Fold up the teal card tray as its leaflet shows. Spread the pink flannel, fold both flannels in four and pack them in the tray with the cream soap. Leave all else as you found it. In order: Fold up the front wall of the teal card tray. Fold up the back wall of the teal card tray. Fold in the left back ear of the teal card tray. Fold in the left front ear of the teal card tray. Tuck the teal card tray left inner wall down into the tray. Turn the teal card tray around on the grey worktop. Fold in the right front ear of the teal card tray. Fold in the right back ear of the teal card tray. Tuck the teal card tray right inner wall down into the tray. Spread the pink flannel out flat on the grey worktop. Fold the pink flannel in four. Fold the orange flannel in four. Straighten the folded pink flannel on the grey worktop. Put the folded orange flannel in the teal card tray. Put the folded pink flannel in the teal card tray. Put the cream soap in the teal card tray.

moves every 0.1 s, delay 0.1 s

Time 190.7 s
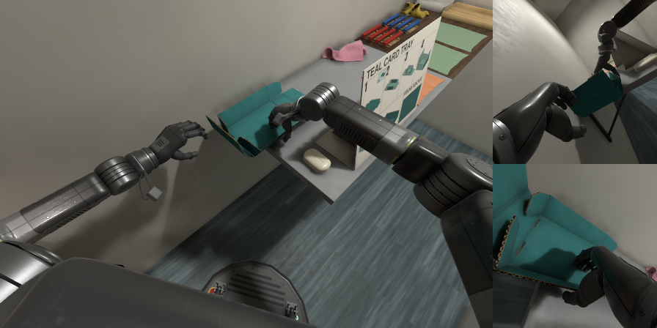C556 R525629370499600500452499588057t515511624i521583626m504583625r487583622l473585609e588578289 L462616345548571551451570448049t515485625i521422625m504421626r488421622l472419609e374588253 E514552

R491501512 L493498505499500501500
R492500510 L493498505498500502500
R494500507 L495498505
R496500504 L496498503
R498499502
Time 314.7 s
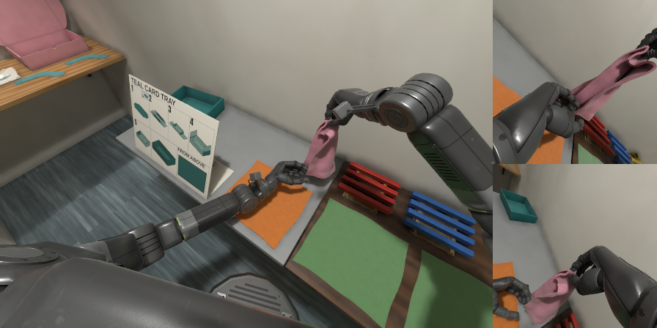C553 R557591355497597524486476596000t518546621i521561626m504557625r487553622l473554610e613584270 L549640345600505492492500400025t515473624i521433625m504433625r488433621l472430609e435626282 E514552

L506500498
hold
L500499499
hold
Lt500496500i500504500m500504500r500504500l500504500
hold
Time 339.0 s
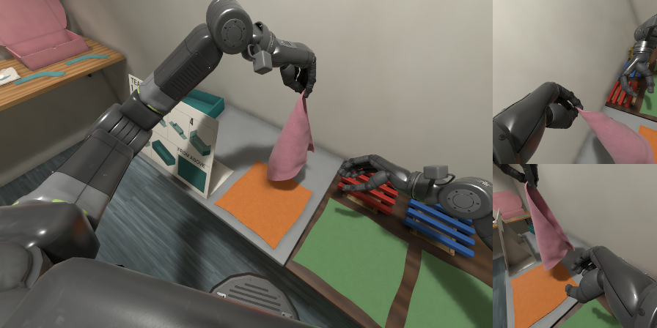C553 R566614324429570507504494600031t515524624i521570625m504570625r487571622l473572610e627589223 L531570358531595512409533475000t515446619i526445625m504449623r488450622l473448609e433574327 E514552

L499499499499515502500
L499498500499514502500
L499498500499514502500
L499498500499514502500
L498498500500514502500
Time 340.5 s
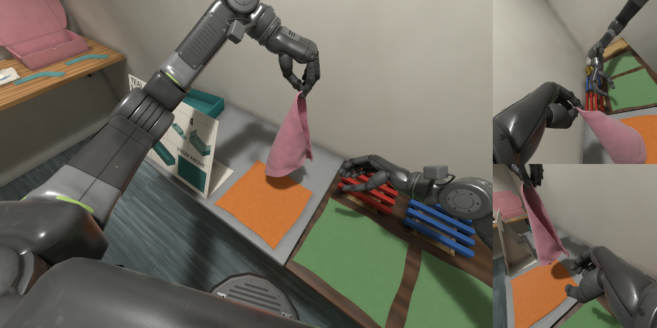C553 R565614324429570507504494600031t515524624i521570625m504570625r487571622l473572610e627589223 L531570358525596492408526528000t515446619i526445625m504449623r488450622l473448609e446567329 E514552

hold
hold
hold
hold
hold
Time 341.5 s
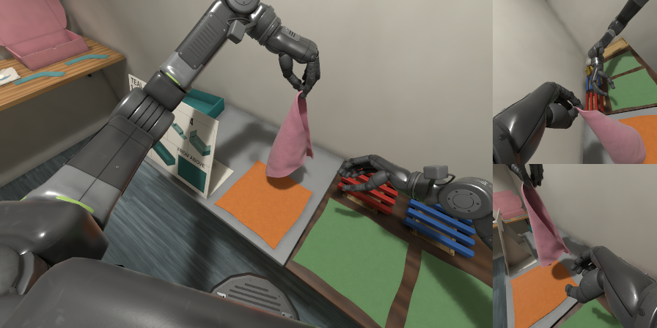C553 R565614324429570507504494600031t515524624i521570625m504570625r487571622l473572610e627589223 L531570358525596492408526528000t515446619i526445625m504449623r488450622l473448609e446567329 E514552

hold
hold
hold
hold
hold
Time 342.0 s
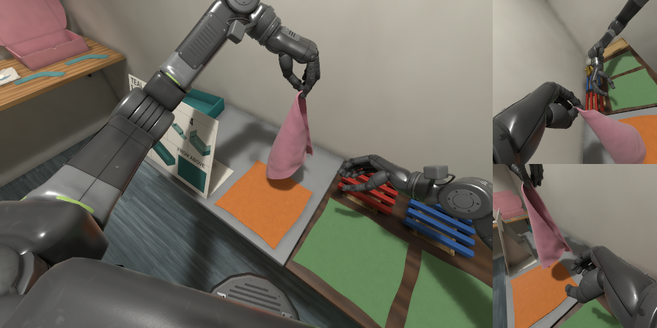C553 R565614324429570507504494600031t515524624i521570625m504570625r487571622l473572610e627589223 L531570358525596492408526528000t515446619i526445625m504449623r488450622l473448609e446567329 E514552

hold
hold
hold
hold
hold
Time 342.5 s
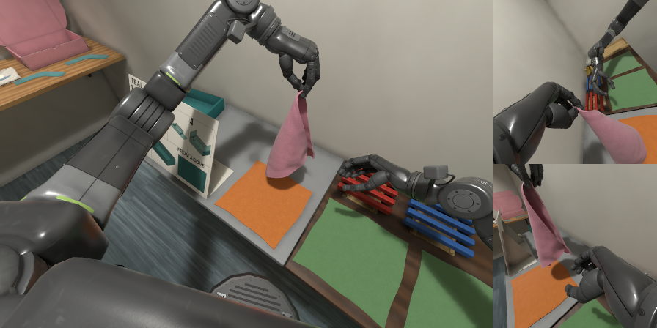C553 R565614324429570507504494600031t515524624i521570625m504570625r487571622l473572610e627589223 L531570358525596492408526528000t515446619i526445625m504449623r488450622l473448609e446567329 E514552

hold
hold
hold
hold
hold
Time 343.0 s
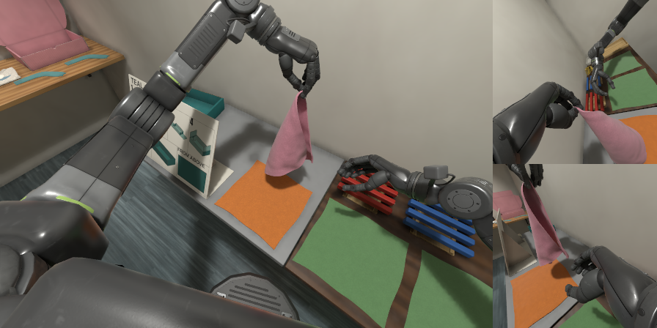C553 R565614324429570507504494600031t515524624i521570625m504570625r487571622l473572610e627589223 L531570358525596492408526528000t515446619i526445625m504449623r488450622l473448609e446567329 E514552

hold
R498500502500502501500
R497501505500505503500
R495502508501508504500
R493502510501510505500
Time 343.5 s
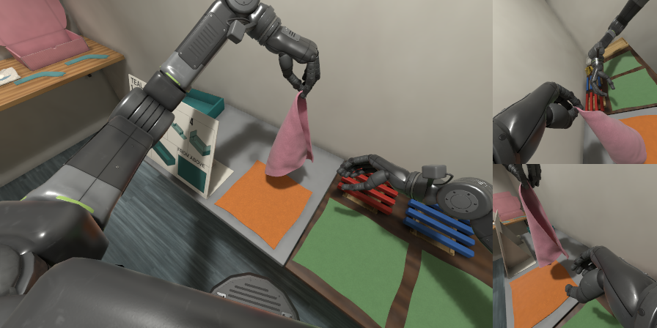C553 R565614325428569509507494600031t515524624i521570625m504570625r487571622l473572610e627590224 L531570358525596492408526528000t515446619i526445625m504449623r488450622l473448609e446567329 E514552

R492503512501511506500
R492503513501512507500e491515503
R493503513501512506500e488518502
R493503512501512506500e485522502
R492503512501512506500
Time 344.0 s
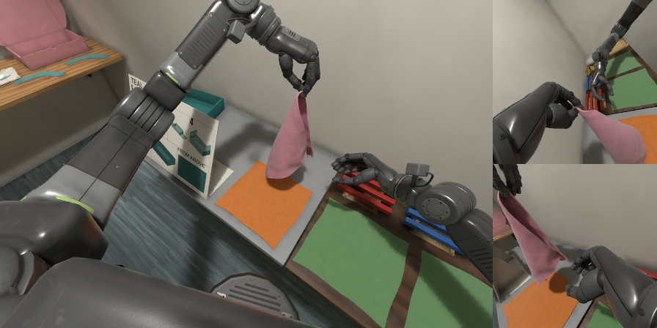C553 R563616331425562522523494597031t515524624i521570625m504570625r487571622l473572610e623597224 L531570358525596492408526528000t515446619i526445625m504449623r488450622l473448609e446567329 E514552

R492504512501512506500
R492503513501512506500
R492504512501512506500
R492504513501512506500
R492504512501511506500
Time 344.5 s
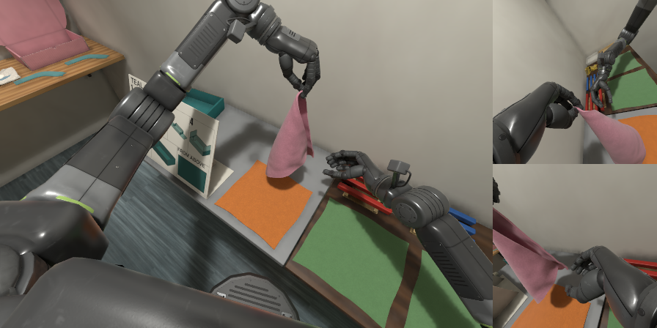C553 R559617339425553539544497590031t515524624i521570625m504570625r487571622l473572610e612610226 L531569358525596492408526528000t515446619i526445625m504449623r488450622l473448609e446567329 E514552

R494502510500509505500
R495501507500507504500
hold
hold
R500499499500501500500
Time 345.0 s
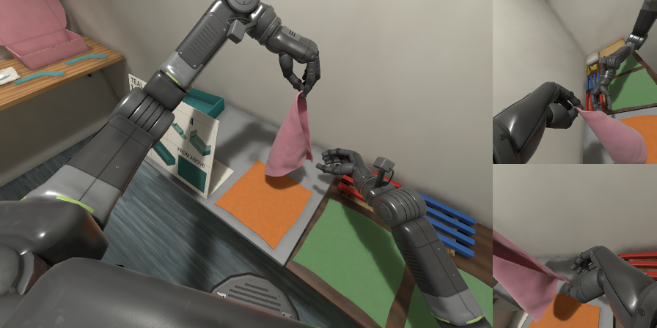C553 R557619343427547550556500583031t515524624i521570625m504570625r487571622l473572610e600620227 L531569358525596492408526528000t515446619i526445625m504449623r488450622l473448609e447567329 E514552

hold
R499499499
hold
hold
hold
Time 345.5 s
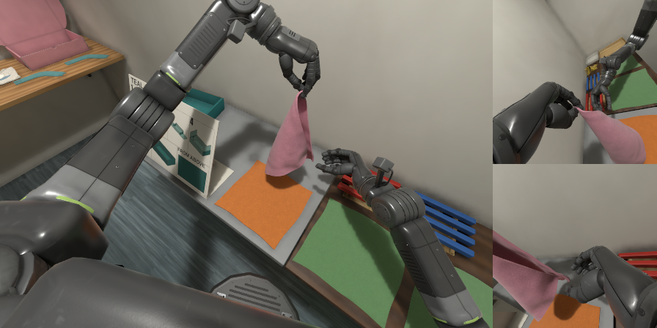C553 R557619344427547550557501582031t515524624i521570625m504570625r487571622l473572610e600620227 L531569358525596492408526528000t515446619i526445625m504449623r488450622l473448609e446567329 E514552

hold
hold
hold
hold
hold
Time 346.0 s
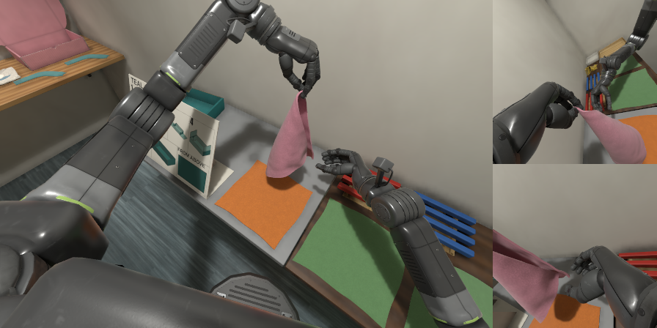C553 R557619343427547550557501582031t515524624i521570625m504570625r487571622l473572610e600620227 L531569358525596492408526528000t515446619i526445625m504449623r488450622l473448609e446567329 E514552

hold
hold
hold
hold
hold
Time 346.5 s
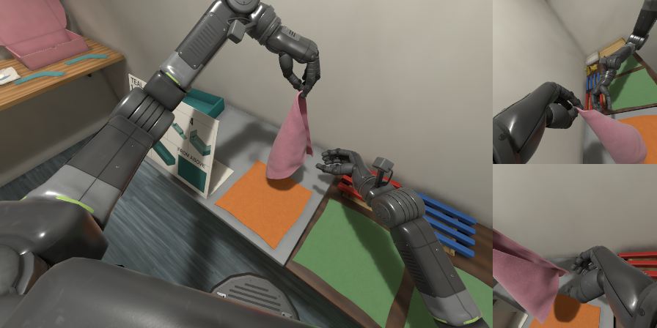C553 R557619343427547550557501582031t515524624i521570625m504570625r487571622l473572610e600620227 L531569358525596492408526528000t515446619i526445625m504449623r488450622l473448609e446567329 E514552

hold
hold
hold
hold
hold
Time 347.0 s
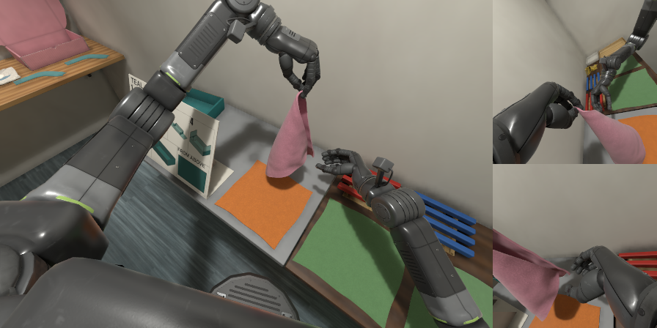C553 R557619343427547550557501582031t515524624i521570625m504570625r487571622l473572610e600620227 L531569358525596492408526528000t515446619i526445625m504449623r488450622l473448609e446567329 E514552

hold
hold
hold
hold
hold
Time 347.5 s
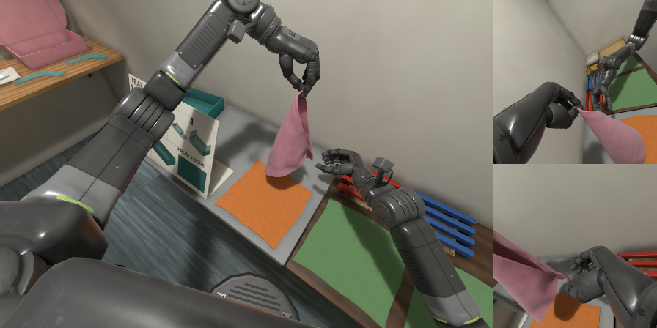C553 R557619343427547550557501582031t515524624i521570625m504570625r487571622l473572610e600620227 L531569358525596492408526528000t515446619i526445625m504449623r488450622l473448609e446567329 E514552

hold
hold
hold
hold
hold
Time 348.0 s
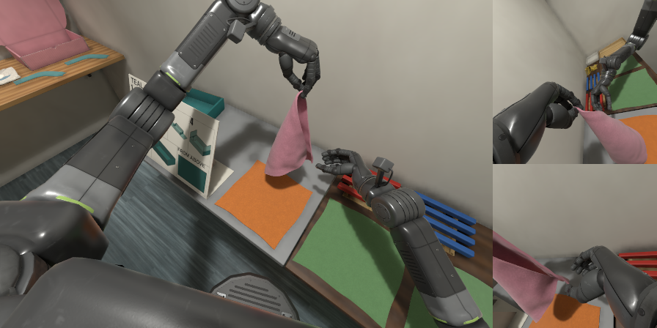C553 R557619343427547550557501582031t515524624i521570625m504570625r487571622l473572610e600620227 L531569358525596492408526528000t515446619i526445625m504449623r488450622l473448609e446567329 E514552

hold
hold
hold
hold
hold
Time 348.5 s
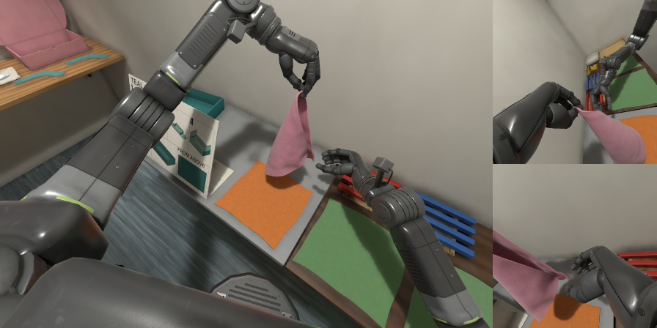C553 R557619343427547550557501582031t515524624i521570625m504570625r487571622l473572610e600620227 L531569358525596492408526528000t515446619i526445625m504449623r488450622l473448609e446567329 E514552

hold
hold
hold
hold
hold
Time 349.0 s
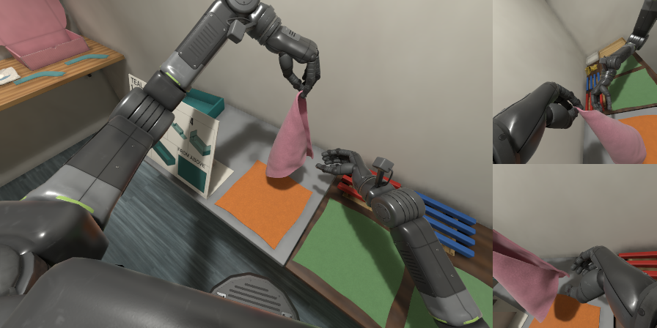C553 R557619343427547550557501582031t515524624i521570625m504570625r487571622l473572610e600620227 L531569358525596492408526528000t515446619i526445625m504449623r488450622l473448609e446567329 E514552

hold
hold
hold
hold
hold
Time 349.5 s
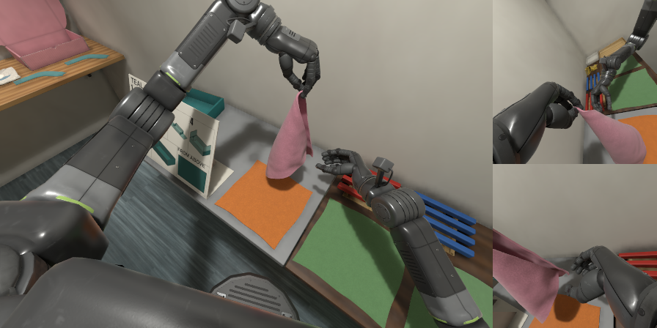C553 R557619343427547550557501582031t515524624i521570625m504570625r487571622l473572610e600620227 L531569358525596492408526528000t515446619i526445625m504449623r488450622l473448609e446567329 E514552

hold
hold
hold
hold
hold
hold
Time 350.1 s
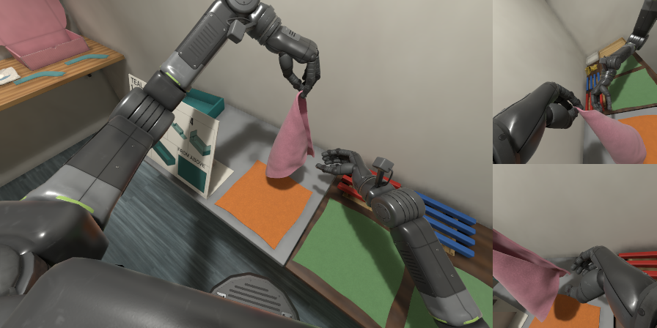C553 R557619343427547550557501582031t515524624i521570625m504570625r487571622l473572610e600620227 L531569358525596492408526528000t515446619i526445625m504449623r488450622l473448609e446567329 E514552

hold
hold
hold
hold
hold
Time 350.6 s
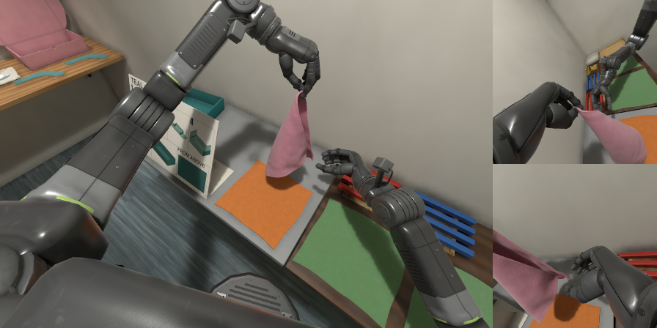C553 R557619343427547550557501582031t515524624i521570625m504570625r487571622l473572610e600620227 L531569358525596492408526528000t515446619i526445625m504449623r488450622l473448609e446567329 E514552

hold
hold
hold
hold
hold
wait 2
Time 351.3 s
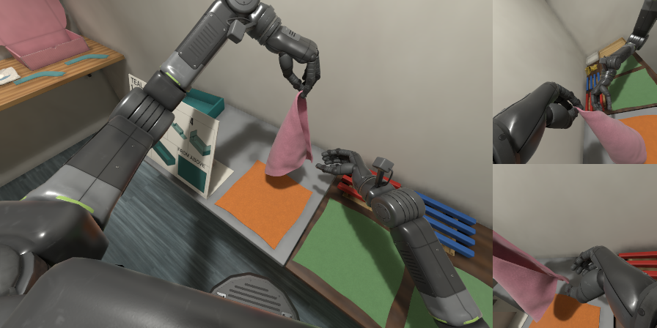C553 R557619343427547550557501582031t515524624i521570625m504570625r487571622l473572610e600620227 L531569358525596492408526528000t515446619i526445625m504449623r488450622l473448609e446567329 E514552

hold
hold
hold
hold
hold
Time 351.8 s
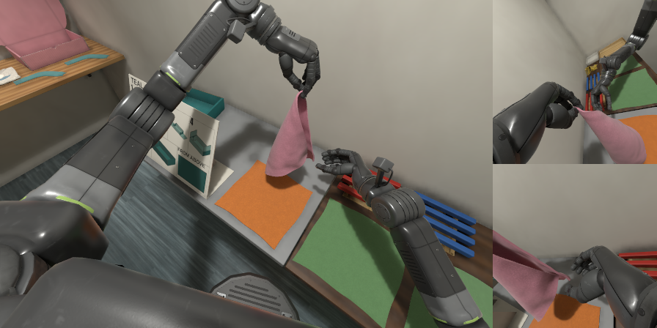C553 R557619343427547550557501582031t515524624i521570625m504570625r487571622l473572610e600620227 L531569358525596492408526528000t515446619i526445625m504449623r488450622l473448609e446567329 E514552

hold
hold
hold
hold
hold
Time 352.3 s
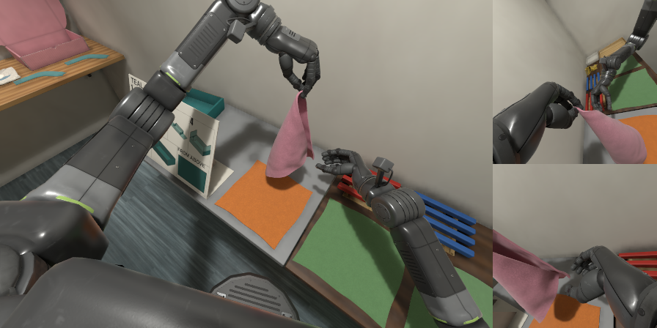C553 R557619343427547550557501582031t515524624i521570625m504570625r487571622l473572610e600620227 L531569358525596492408526528000t515446619i526445625m504449623r488450622l473448609e446567329 E514552

hold
hold
hold
hold
hold
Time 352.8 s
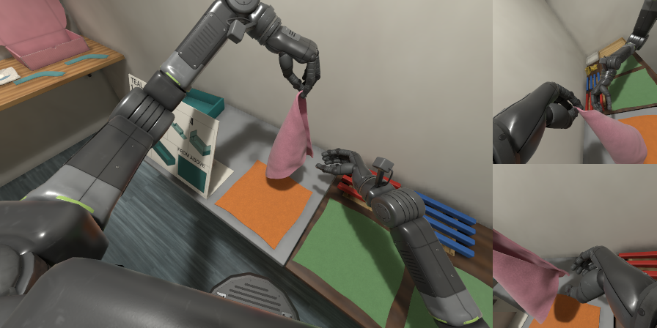C553 R557619343427547550557501582031t515524624i521570625m504570625r487571622l473572610e600620227 L531569358525596492408526528000t515446619i526445625m504449623r488450622l473448609e446567329 E514552

hold
hold
hold
hold
hold
hold
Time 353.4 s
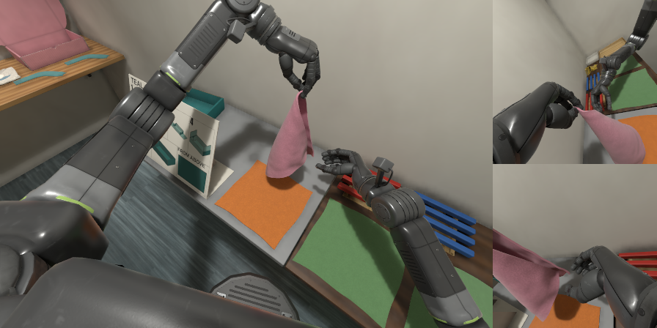C553 R557619343427547550557501582031t515524624i521570625m504570625r487571622l473572610e600620227 L531569358525596492408526528000t515446619i526445625m504449623r488450622l473448609e446567329 E514552

hold
hold
hold
hold
hold
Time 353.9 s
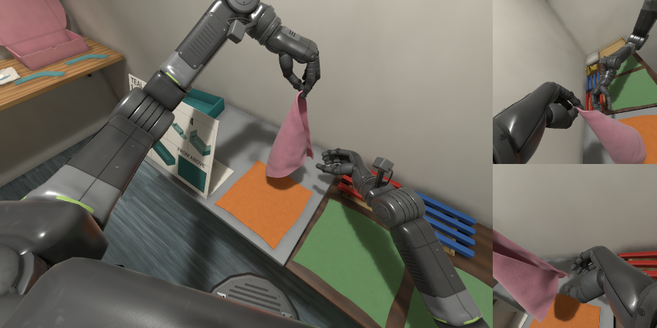C553 R557619343427547550557501582031t515524624i521570625m504570625r487571622l473572610e600620227 L531569358525596492408526528000t515446619i526445625m504449623r488450622l473448609e446567329 E514552

hold
hold
hold
hold
hold
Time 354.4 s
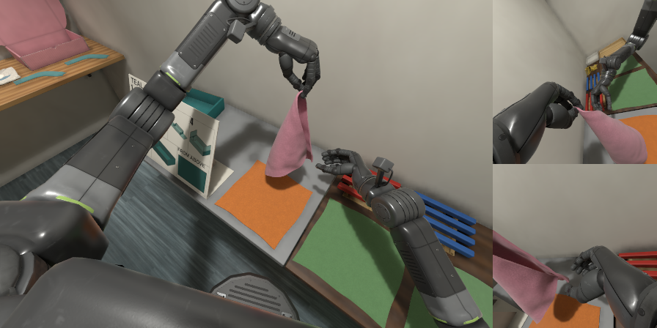C553 R557619343427547550557501582031t515524624i521570625m504570625r487571622l473572610e600620227 L531569358525596492408526528000t515446619i526445625m504449623r488450622l473448609e446567329 E514552

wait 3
R498499500t500495500i500504500m500505500r500504500l500505500
R497500501t500493500i500506500m500506500r500506500l500506500
R495501502
R494502503
R492503505
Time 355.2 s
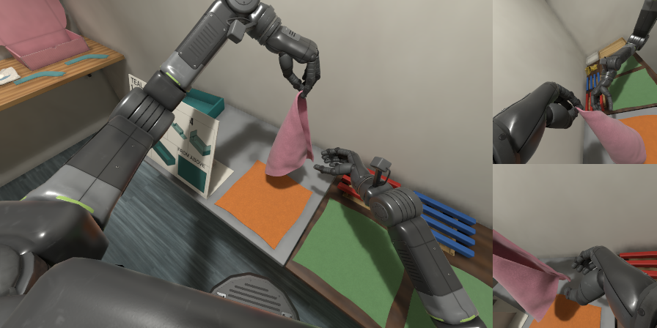C553 R556619344427547550557500582043t515518624i521576625m504576625r487576622l473578610e599620227 L531569358525596492408526528000t515446619i526445625m504449623r488450622l473448609e446567329 E514552

R491504507
R490505507
R490505507
R491505506
R492503506
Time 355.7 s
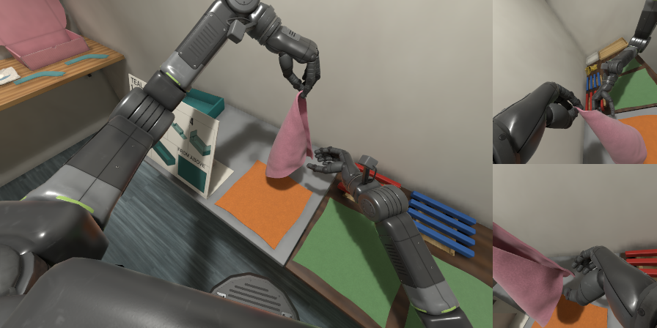C553 R552622348427547550557501582043t515517624i521576625m504576625r487577622l473578610e595623230 L531569358525596492408526528000t515446619i526445625m504449623r488450622l473448609e446567329 E514552

R494503504
R495502503
hold
hold
hold
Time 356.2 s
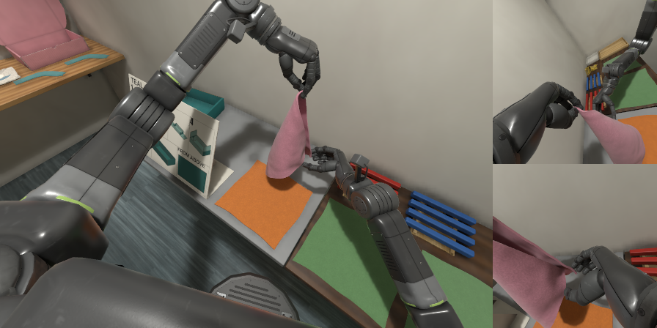C553 R550624350427547550557501582043t515517624i521576625m504576625r487577622l473578610e592624233 L531569358525596492408526528000t515446619i526445625m504449623r488450622l473448609e447567329 E514552

Rt501502500r500496500l500496500
Rt501513498i500495499m500497499r500494500l500495500
Rt502524495i500489499m500494499
Rt502529491i500485497m500491498l500497500
Rt503526491i500484497m500490498r500497500l500496500
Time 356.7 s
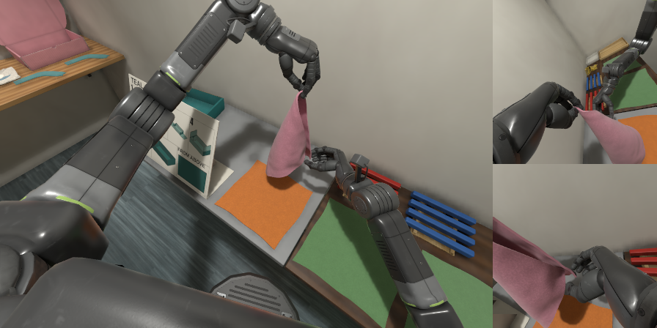C553 R550624350427547550557501582021t516534621i521569624m504572624r487571622l473574610e592624233 L531569358525596492408526528000t515446619i526445625m504449623r488450622l473448609e446567329 E514552

Rt502518493i500487497m500490498r500494500l500494500
Rt501511496i500490498m500492499r500493500l500493500
Rt501512495i499488496m500494499r500493500l500494500
Rt501513495i499486496m501495500r500495500l500495500
Rt501514494i499485495m501495499r500495500l500495500
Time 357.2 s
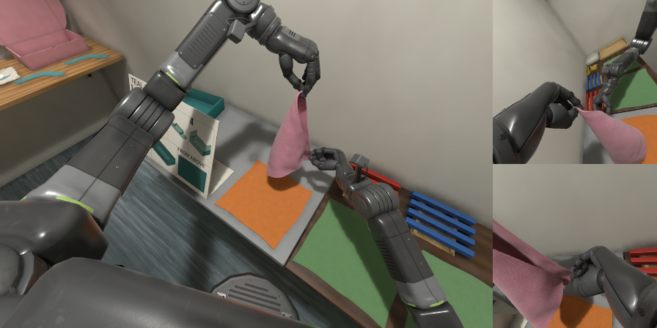C553 R550624350427547550557501582000t517548618i521562624m504560622r487563622l473565610e592624233 L531569358525596492408526528000t515446619i526445625m504449623r488450622l473448609e446567329 E514552

Rm500495499
Rt502515492i499483494m500494498r500496500l500496500
hold
Rt502516492i499482494
Rm500494499r500499500l500499500
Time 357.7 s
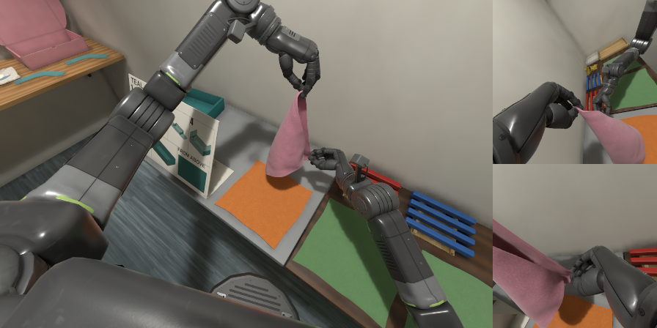C553 R550624350427547550557501582000t517549618i520562625m504557623r487557622l473559610e592624233 L531569358525596492408526528000t515446619i526445625m504449623r488450622l473448609e446567329 E514552

Ri500481493m500494498r500499500l500498500
Rt502517491m500493498r500498500
Rt502518491i499480493l500498500
Rr500498500
Rt502518490m501493497l500499500
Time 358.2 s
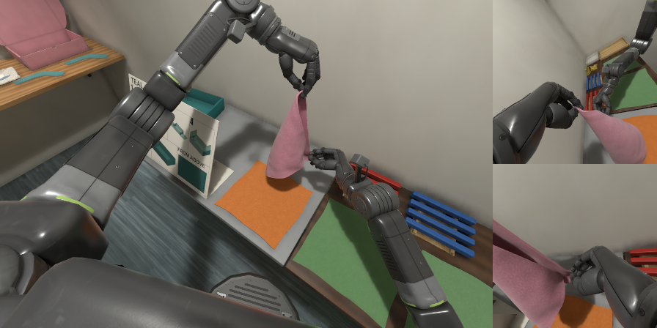C553 R550624350427547550557501582000t517549619i521561626m504556624r487555622l473557610e592624233 L531569358525596492408526528000t515446619i526445625m504449623r488450622l473448609e446567329 E514552

Rt503519490i499479492m501493497r500498500l500498500
hold
hold
Rt503520489i499478491m500493497
Rr500499500
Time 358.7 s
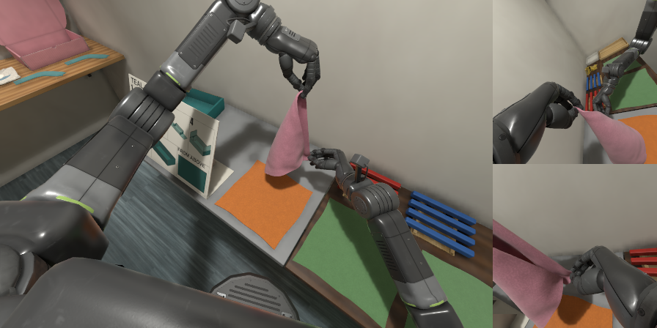C553 R550624350427547550557500582000t516549620i520561626m504556624r487553622l473555610e592624233 L531569358525596492408526528000t515446619i526445625m504449623r488450622l473448609e446567329 E514552

hold
hold
hold
hold
hold
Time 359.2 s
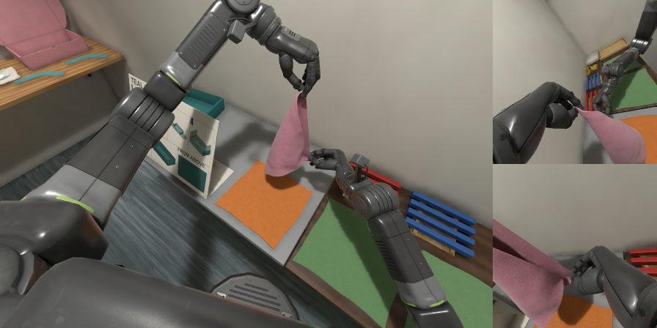C553 R550623350427547550557500582000t516549620i518562626m503555624r487552622l473555610e592624233 L531570358525596492408526528000t515446619i526445625m504449623r488450622l473448609e446567329 E514552

hold
hold
hold
hold
hold
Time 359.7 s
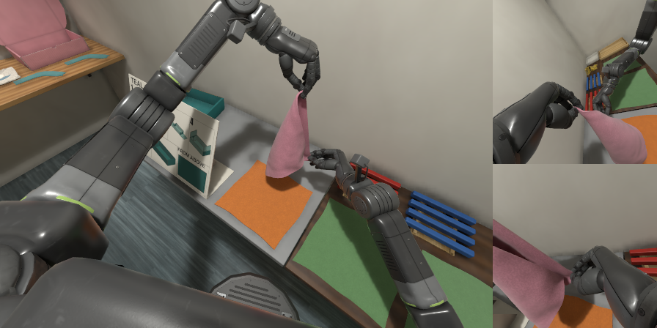C553 R550624350427547550557500582000t516549620i518562626m503555624r487552622l473555610e592624233 L531570358525596492408526528000t515446619i526445625m504449623r488450622l473448609e446567329 E514552

R502497499501498498500 L498498499501500500500
R504495499501497496500 L497498499502499501500
R508492499501495493500m501493497 L495498498503499501500
R510490499501493491500 L494497497503499501500
R512487500501491489500 L492497497503499501500
R513486502501491489500 L491497497504499501500
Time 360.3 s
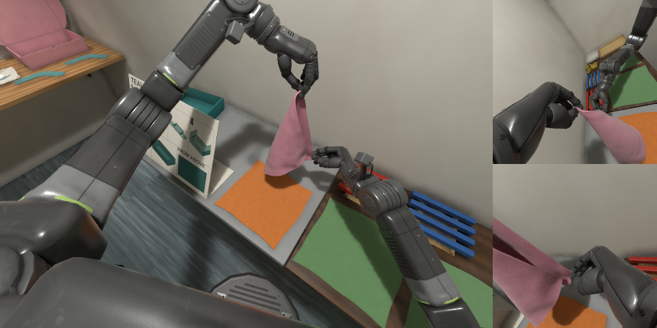C553 R552621349428552546552495586000t516549620i518562626m503555624r487552622l473555610e599620234 L530569358524597496407524528000t515446619i526445625m504449623r488450622l473448609e445567329 E514552

R513485504502490488500 L491498496505499501500
R512484505502490488500 L491498496505499501500
R511483507502490488500 L491498496504499501500
R511482508501490488500 L491497497504499501500
R510482510501490488500l500499500 L491497497504499501500
